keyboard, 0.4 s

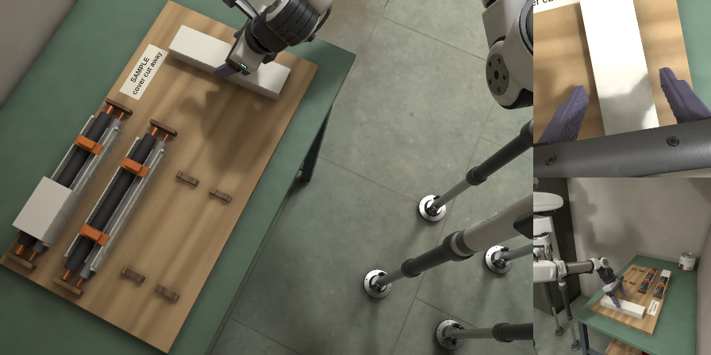R -68 890 523, -49 85 23, 42 0 91, 76. Base. Camera 961, 0 96 29, 100 0 0

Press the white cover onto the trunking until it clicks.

> a2 f23
